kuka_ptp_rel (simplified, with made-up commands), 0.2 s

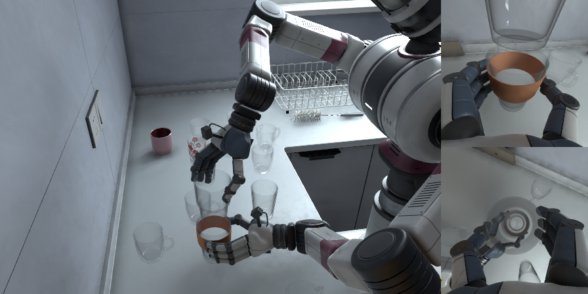R joints 124 9 70 95 83 55 -28, 611 89 234, 46 27 -85, 50 -86 0, 80, tips 0 -49 145, 23 45 147, 0 48 147, -23 44 147. L joints 87 37 53 115 146 -70 -148, 609 95 73, 93 -33 -17, -34 -94 0, 80, tips 0 50 145, 23 -48 147, 0 -47 147, -23 -42 147. Torso joints 165. Camera 679 761 764, -11 -84 -53, -99 14 -2

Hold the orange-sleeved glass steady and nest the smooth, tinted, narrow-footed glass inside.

R: PTP_REL {A1 -1.44, A2 -0.42, A3 -1.40, A4 0.20, A5 -2.29, A6 -1.33, A7 1.61}
R: GRIP(64.5)
L: GRIP(65.4)
